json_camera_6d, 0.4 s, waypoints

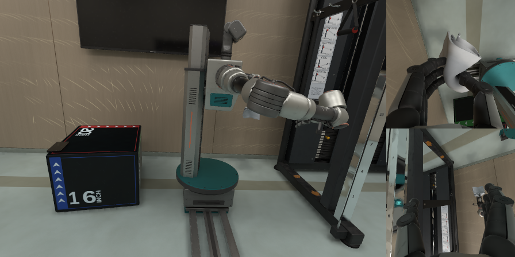R 590 -23 974, 26 33 90, -93 -15 33, 126, tips 0 -76 145, 23 74 147, 0 74 147, -23 74 147. L 524 -200 1768, -5 95 29, -14 28 -95, 16, tips 0 16 145, 23 -16 147, 0 -18 147, -23 -16 147. Base. Camera 944, 6 -95 -29
{"right": {"position": [0.590, -0.023, 0.974], "rotation": [-0.249, 0.930, -0.271, -0.932, -0.154, 0.328], "gripper": 0.126, "thumb": [0.000, -0.076, 0.145], "index": [0.023, 0.074, 0.147], "middle": [0.000, 0.074, 0.147], "ring": [-0.023, 0.074, 0.147]}, "left": {"position": [0.524, -0.200, 1.768], "rotation": [0.989, 0.093, -0.118, -0.140, 0.284, -0.949], "gripper": 0.016, "thumb": [0.000, 0.016, 0.145], "index": [0.023, -0.016, 0.147], "middle": [0.000, -0.018, 0.147], "ring": [-0.023, -0.016, 0.147]}, "base": [0.000, 0.000, 0.000]}

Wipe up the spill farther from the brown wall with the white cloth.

{"right": {"position": [0.590, -0.023, 0.974], "rotation": [-0.250, 0.929, -0.272, -0.932, -0.155, 0.327], "gripper": 0.126, "thumb": [0.000, -0.075, 0.145], "index": [0.023, 0.074, 0.147], "middle": [0.000, 0.074, 0.147], "ring": [-0.023, 0.074, 0.147]}, "left": {"position": [0.524, -0.199, 1.768], "rotation": [0.989, 0.092, -0.120, -0.142, 0.284, -0.948], "gripper": 0.001, "thumb": [0.000, 0.014, 0.144], "index": [0.023, -0.014, 0.146], "middle": [0.000, -0.015, 0.146], "ring": [-0.023, -0.014, 0.147]}, "base": [-0.001, 0.001, -0.217]}
